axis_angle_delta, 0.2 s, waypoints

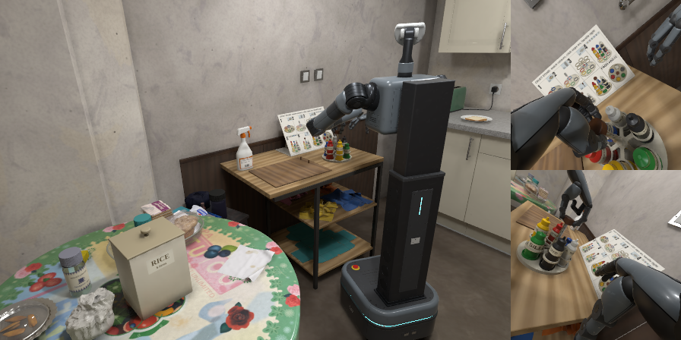R 707 -161 135, 7 28 -96, 26 92 29, 96, tips 17 -13 122, 29 106 123, 6 107 125, -18 107 121. L 580 58 184, 0 0 -100, -95 -32 0, 27, tips 17 -24 123, 25 -68 124, 6 -68 124, -13 -41 64. Base. Camera -1325 986 762, 91 -18 -37, -21 -98 -5

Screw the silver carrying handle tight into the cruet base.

right position: 0.0 0.1 0.0; gripper: 9.5; thumb: 0.0 0.0 0.1; index: 0.0 0.0 0.0; middle: 0.0 0.0 0.0; ring: 0.0 0.0 0.0
left position: 0.0 0.1 0.0; rotation: 0.00 0.00 -1.00 24.9; gripper: 1.2; thumb: 0.3 -2.9 -1.0; index: -0.1 1.5 -0.5; middle: 0.0 1.5 -0.5; ring: 0.0 0.0 -0.3
base: 0.0 0.0 0.0
